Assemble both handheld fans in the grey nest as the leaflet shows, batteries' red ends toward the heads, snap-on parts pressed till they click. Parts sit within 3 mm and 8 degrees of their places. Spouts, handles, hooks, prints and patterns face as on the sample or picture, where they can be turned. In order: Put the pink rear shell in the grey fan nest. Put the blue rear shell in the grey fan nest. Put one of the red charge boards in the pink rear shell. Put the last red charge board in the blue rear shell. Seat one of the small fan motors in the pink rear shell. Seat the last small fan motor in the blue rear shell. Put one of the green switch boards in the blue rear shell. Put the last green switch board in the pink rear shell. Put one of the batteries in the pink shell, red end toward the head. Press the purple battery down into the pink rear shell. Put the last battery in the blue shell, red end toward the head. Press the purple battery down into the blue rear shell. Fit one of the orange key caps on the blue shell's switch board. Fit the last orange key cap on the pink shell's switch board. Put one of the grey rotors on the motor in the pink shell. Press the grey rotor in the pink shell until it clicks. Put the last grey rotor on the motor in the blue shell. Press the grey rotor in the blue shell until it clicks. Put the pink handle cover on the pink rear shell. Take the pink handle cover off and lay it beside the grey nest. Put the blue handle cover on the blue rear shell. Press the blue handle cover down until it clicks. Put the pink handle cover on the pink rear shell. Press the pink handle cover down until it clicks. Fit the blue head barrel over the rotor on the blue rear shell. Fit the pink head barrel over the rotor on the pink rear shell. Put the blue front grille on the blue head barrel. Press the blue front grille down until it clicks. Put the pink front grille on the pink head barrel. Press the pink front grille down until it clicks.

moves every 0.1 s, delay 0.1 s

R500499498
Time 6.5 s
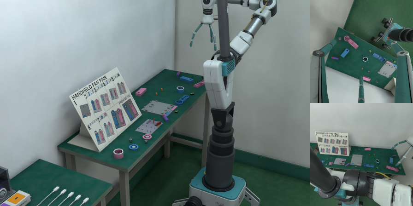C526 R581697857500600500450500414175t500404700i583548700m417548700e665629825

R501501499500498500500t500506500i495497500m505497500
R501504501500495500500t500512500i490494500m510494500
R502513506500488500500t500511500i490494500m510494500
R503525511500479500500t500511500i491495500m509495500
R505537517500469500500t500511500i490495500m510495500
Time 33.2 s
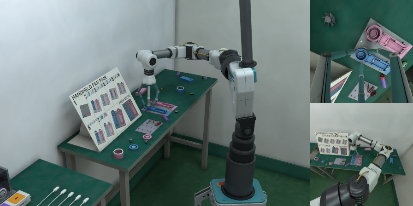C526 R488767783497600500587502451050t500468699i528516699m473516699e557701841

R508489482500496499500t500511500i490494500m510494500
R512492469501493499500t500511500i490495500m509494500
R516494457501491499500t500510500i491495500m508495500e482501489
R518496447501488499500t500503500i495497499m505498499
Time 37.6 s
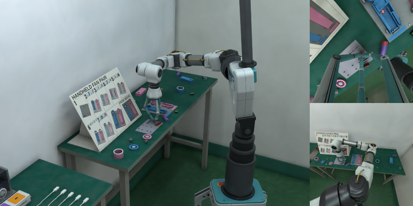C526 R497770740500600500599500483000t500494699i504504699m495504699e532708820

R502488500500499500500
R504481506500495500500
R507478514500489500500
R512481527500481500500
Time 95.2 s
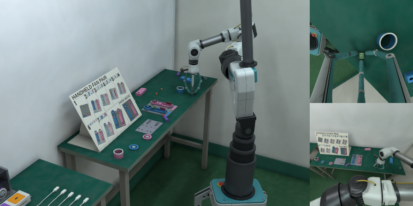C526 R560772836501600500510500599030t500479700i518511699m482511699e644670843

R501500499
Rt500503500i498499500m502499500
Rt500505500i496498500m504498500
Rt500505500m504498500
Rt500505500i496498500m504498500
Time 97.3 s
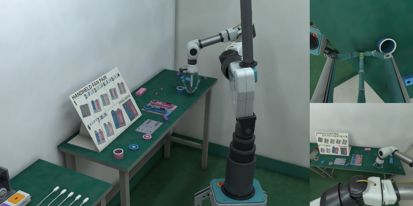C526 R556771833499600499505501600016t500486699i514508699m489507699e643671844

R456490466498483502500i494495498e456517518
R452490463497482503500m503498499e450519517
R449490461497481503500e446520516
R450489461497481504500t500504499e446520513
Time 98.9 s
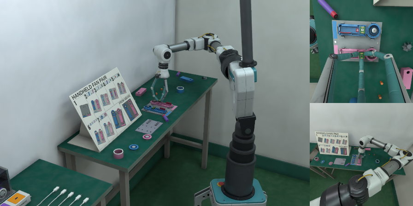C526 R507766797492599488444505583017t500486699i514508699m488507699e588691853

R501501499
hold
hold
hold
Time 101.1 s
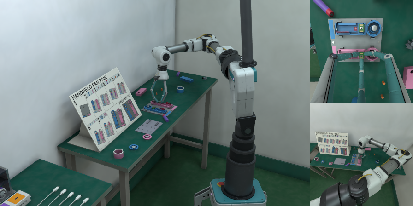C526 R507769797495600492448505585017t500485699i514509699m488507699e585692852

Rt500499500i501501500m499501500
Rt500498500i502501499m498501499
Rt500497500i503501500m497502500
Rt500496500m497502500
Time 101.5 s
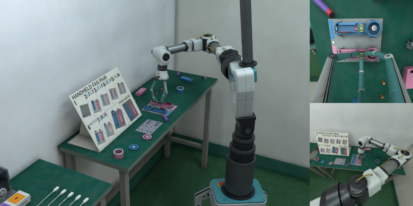C526 R507768797495600492448505585022t500483700i516510699m486509699e585692852

Ri501501500
hold
Ri501501500m499500500
hold
R501498499
R501497499i501501500
R501495499
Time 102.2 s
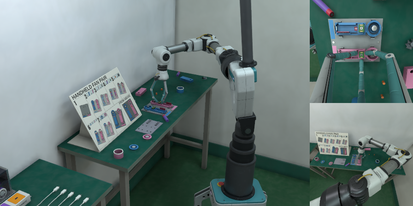C526 R507768797495600492448504585027t500480700i518510699m483510699e585692852

R501494499
R501493499i499500500
R501494499
hold
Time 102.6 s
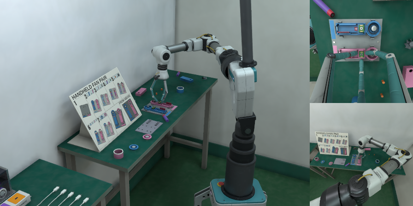C526 R507767797495600492448504585028t500480700i518511699m483510699e585691852

Rm499500500
hold
hold
R501494499500501500500
R501489501500503500500t500497500i503501500m498502500
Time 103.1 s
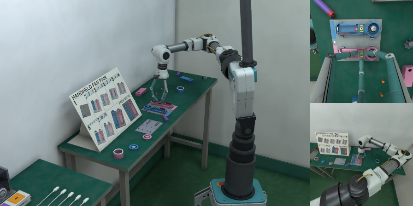C526 R507766797495600492448505585028t500480700i517511699m482510699e585691852

R503484506500509499500t500496500m497502500
R505483513499517499500i503501500
R507487522499528498500
R509493530499537497500
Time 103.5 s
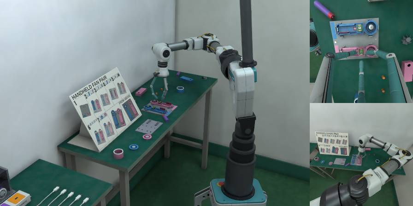C526 R508762800495600492459505591035t500476700i521512699m480512700e588690853

R510497535499544496500
R511499537498547496500
R511500539498549496500
R512500540499549496500
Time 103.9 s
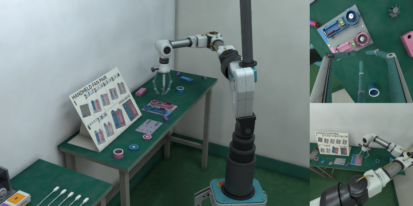C526 R511761812495600492506508599035t500476700i521512699m479512700e597687854

R512500540499550496500e522494501
R511499539499550496500e520495500
R512499539499550496500e520496500
R512500540499550496500e520497500
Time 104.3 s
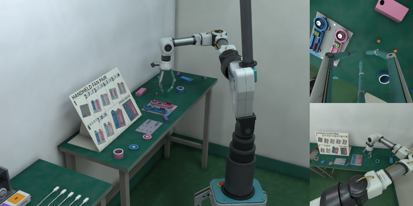C526 R514762825496600493559508581035t500476700i521512699m479512700e604685854

R512500539499550496500e516494499
R512500539499550496500e515494499
R511500539499550497500e515496499
R511499540500550497500
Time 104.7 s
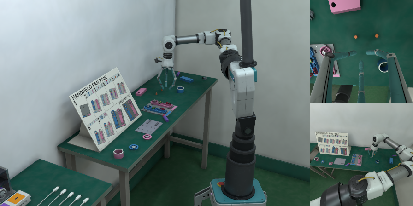C526 R518762838497600494593505536035t500476700i521512699m479512700e610683854

R512499540500550497500
R512499540500550497500
R512500539500550497500
R511500539500550497500
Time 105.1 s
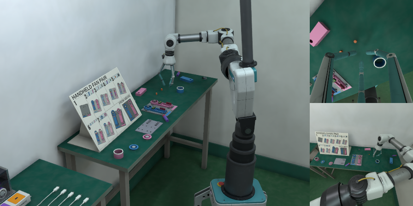C526 R521763851497600495598502481035t500476700i521512699m479512700e614682853

R512500539500550497500
R512500539500550497500
R512499539500550498500e502501500
R512499540500550498500
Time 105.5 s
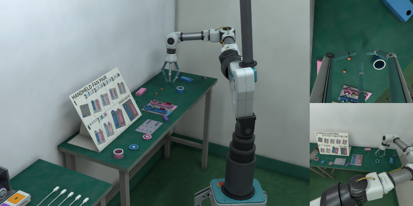C526 R525763865498600496572499431035t500476700i521512699m479512700e615680853

R512499540500550498500
R512500540500550498500
R511500539500550498500
R511499539500550498500
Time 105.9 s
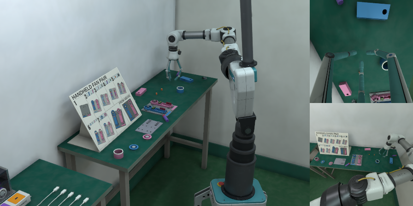C526 R529763878498600496524497403035t500476700i521512699m479512700e616680853

R511499539500550498500
R512499539501550498500e489506502
R512500539501550498500
R512500539501550498500
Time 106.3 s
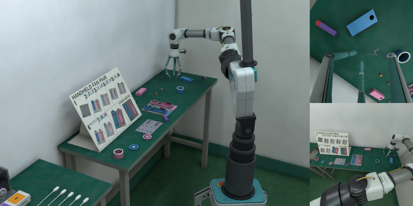C526 R532764891498600497468497405035t500476700i521512699m479512700e614681853

R512500539501550499500
R512499539501550499500
R512499539501550499500
R511499539501550499500
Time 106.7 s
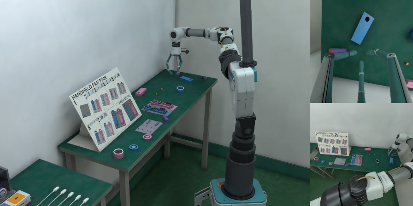C526 R536764905499600498422498437035t500476700i521512699m479512700e610682854

R511500539501550499500
R511500538501549499500
R511500535501546499500
R510499531501541499500
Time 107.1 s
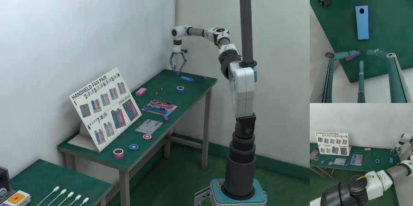C526 R539765918499600499401499488035t500476700i521512699m479512700e603685854

R508499523501531499500
R506499514501521500500
R504501507501511500500
R503502502501505500500
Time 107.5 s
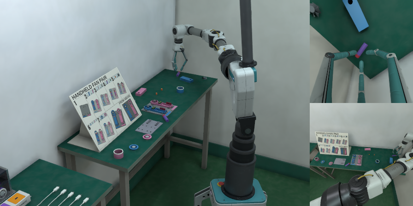C526 R542765926500600499403500522035t500476700i521512699m479512700e597687854

hold
R501501498
hold
hold
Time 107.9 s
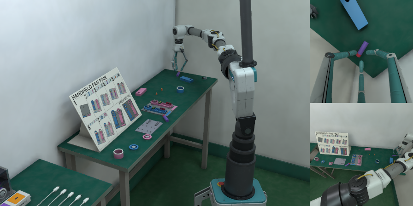C526 R542766926500600500403500525035t500476700i521512699m479512700e597687854

hold
R501501498
R502504498
R502510498
R502514499500501500500
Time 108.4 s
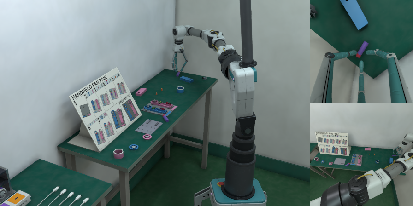C526 R542768926500600500403500525035t500476700i521512699m479512700e597688854

R502514499
R501511498
hold
hold
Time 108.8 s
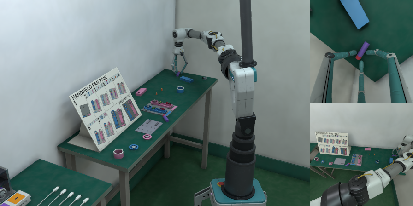C526 R542772927500600500403500525035t500476700i521512699m479512700e596689854

hold
Rt500503500i498499500m502498500
Rt500505500i496498500m504497500
Rt500505500i496498500m504497500
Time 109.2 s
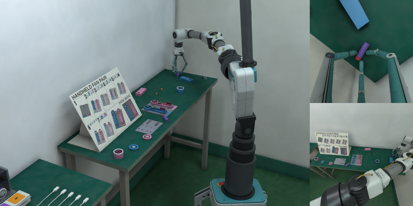C526 R542772926500600500403500525030t500479700i519511699m481510700e596689854

Rt500505500i496498500m504498500
Rt500501500i496498500m505498500
Ri500499500m500500499
Rt500505498i496497498m504496498
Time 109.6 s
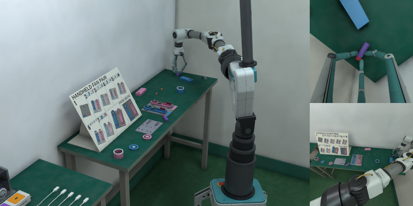C526 R542772926500600500403500525024t500480700i516510700m485510700e596689854

Rt500511497i492494497m508494497
Rt500513496i487492495m513492495
hold
Ri493492497m507491497
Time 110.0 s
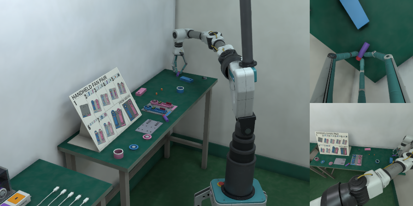C526 R542772926500600500403500525015t500483699i508509697m492509697e596689854

Ri497492498m503491498
hold
Ri494493497m506493497
hold
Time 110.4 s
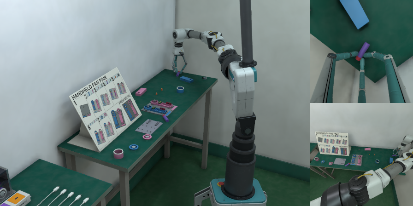C526 R542772926500600500403500525015t500482699i509509697m492508697e596689854

hold
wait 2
R502498497
hold
hold
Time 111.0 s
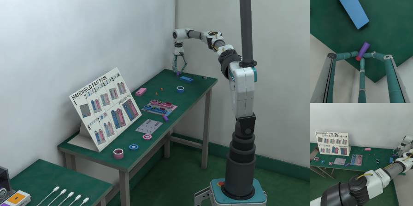C526 R542772926500600500403500525015t500483699i508509697m492509697e596688854

hold
R501493498
R501487496
R500477490500498500500
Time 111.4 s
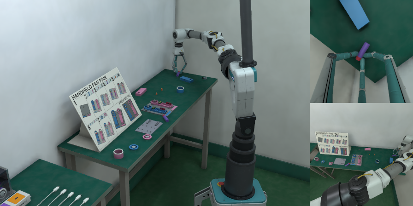C526 R542772926500600500403500525015t500483699i508509697m492509697e596688854

R498470481500495501500
R494470466500491500500e523490500
R492474452500487500500
R489484441500484500500
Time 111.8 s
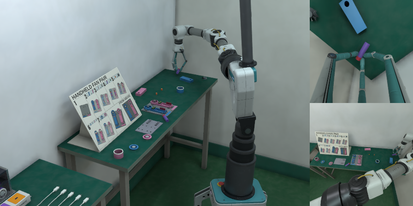C526 R540763920500600500402500519014t500483699i508509697m492509697e605683854

R488491434500482500500
R487496431499481500500
R487498429499481500500e517496498
R487498429499480500500
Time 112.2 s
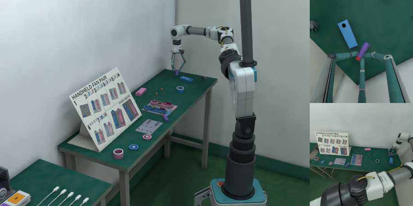C526 R536761899500600501400500499014t500483699i508509697m492509697e615679853

R486498429499480500500
R486498429499480500500
R486499429499481500500i495492498m505491498
R487499429499481500500
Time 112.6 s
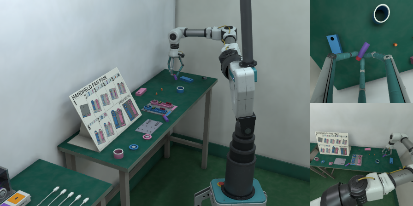C526 R531761877500600501403500477014t500483699i508509697m492509697e617678853

R487498430499481500500e492504501
R486498430499480500500e488506502
R486498430499480500500e485510503
R486498429499480500500
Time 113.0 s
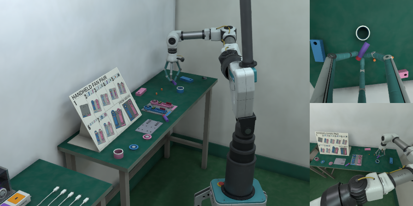C526 R527761857500600501409500459014t500482699i508509697m492509698e616679853

R487498430499481500500
R486498429499481500500
R486499430499481500500
R486499430500480500500
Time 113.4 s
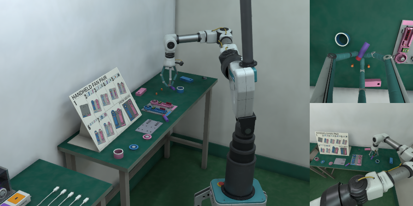C526 R521761834500600500420500440014t500482699i508509697m492509698e608682854

R487498430500480500500
R487498430500480500500
R487498432499481500500
R488499439499483500500
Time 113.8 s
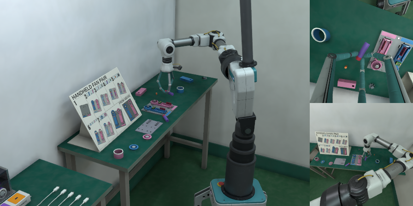C526 R516761809500600501438501422014t500482699i508509697m492509698e590689853

R490501449499486500500
R494506463499490500500
R497511477500494500500
R499514488
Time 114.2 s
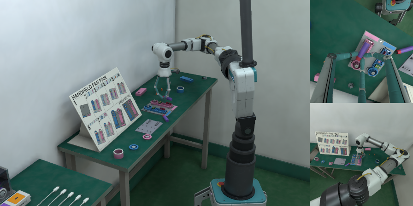C526 R512762793500600500450500413014t500482699i508509697m492509698e579694851

R500513495
R501509498
hold
R501501499
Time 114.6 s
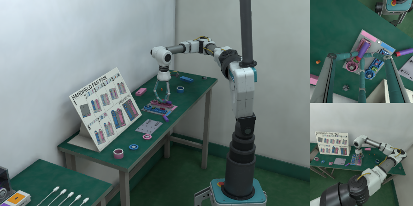C526 R512766792500600500452500413014t500482699i508509697m492509698e578695851

R501500499
R501500499
R501500499
hold
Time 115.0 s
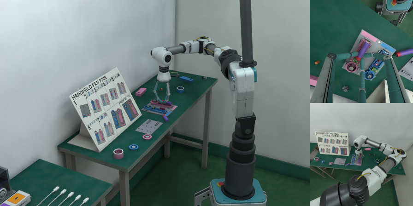C526 R512767791500600500452500413014t500482699i508509697m492509698e578695851

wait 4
R501499500
hold
Rt500511497i496491497m505490497
hold
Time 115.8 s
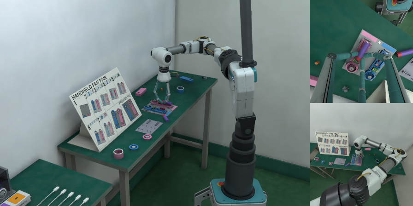C526 R512767792500600500451500413014t500482699i508508697m492508698e578695851

hold
R500500499499500499500
R499500499499499498500
R499501499
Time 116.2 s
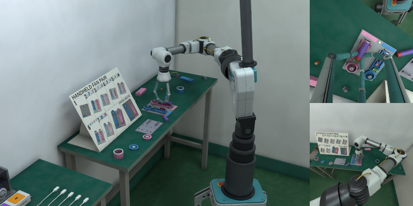C526 R512767792501600499452500412014t500482700i508508697m492508698e578695851

R499502499
R500504499
R501505499
R501504499
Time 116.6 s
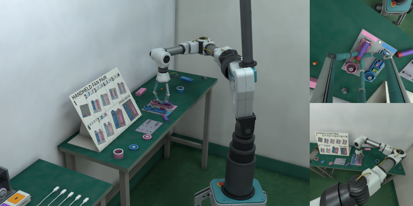C526 R512769792502600499452500412014t500482700i508508697m492508698e577696850

R501503499
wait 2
Rt500509497i497495498m503494498
Rt500503499i499498499m501498499
Rt500499500i501500500m499500500
Rt500499500i501500500m499501500
Rt500498500i502501500m498501500
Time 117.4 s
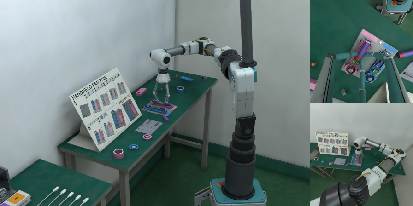C526 R512770792502600499452500412016t500480699i509509697m492509697e577696850

Rt500497500i502501500m497501500
Rt500495500i504502500m495502501
Rt500495500m495502501
R501499499t500495501m495502501
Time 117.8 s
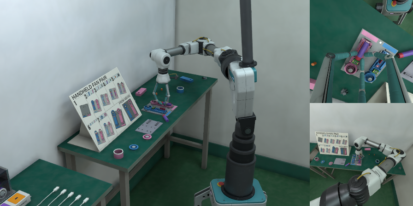C526 R512770792502600499452500412022t500478699i513511697m489509697e577696850

Rt500495501
Rt500494501
Rm497502501
hold
R501497500t500494502
R501495500m499501501
R501491500t500494502
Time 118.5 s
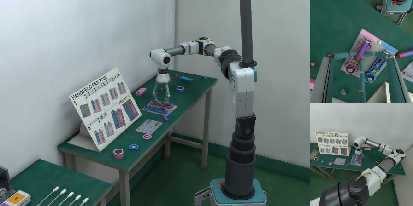C526 R512769791502600499452500412026t500477699i513511697m485511698e577696850

R501488500t500495501m502499500
R501488499t500503499i503500501m498500500
R501490499t500506499i505500502m496500501
R501493499
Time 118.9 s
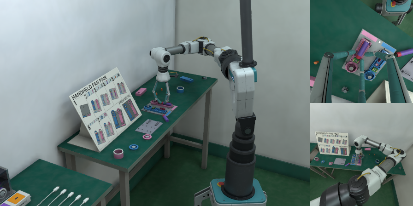C526 R512766792502600499452500412030t500474700i515511698m485511698e577696850

Ri503501501m497500501
hold
hold
Ri501500500
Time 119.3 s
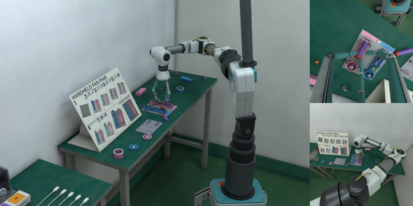C526 R512765792502600499452500412032t500477700i519511699m481511699e577695850

hold
R504499500
R508499501
R513499503501500501500
R515498504501500502500
R513500503
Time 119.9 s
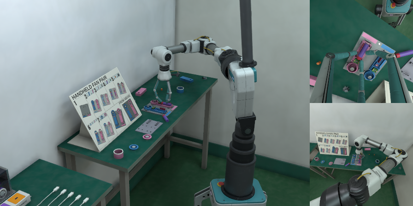C526 R515765793501600500452500412032t500477700i519511699m481511699e581694851

R509502502
R505504500
R502504500
R501506499
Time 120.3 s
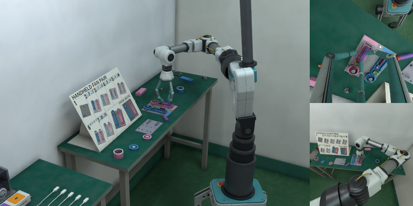C526 R517766793500600500452500412032t500477700i519511699m480511699e583693852

R501507499
R501508500
R501509500i502500502
Rm500501501
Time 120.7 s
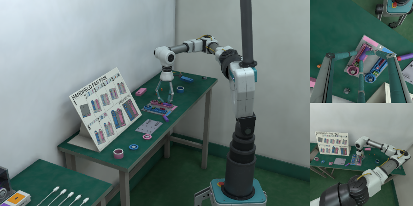C526 R516767793500600499452499412032t500477700i519511698m481510698e583693852

R502508500501500500500
Rm499502502
Ri502501503
hold
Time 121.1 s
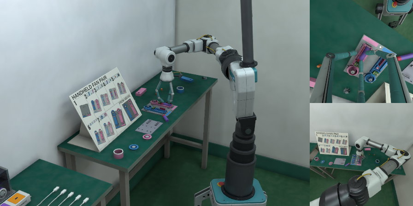C526 R516767793499600499452499412031t500477700i519511698m481510699e583693852

Rm499503502
Ri503501503m499503502
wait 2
R501504501i504501503m499504502
R501498501
R501492500501498499500i504501503
R501486498501495500500t500499500i505502503m497504502
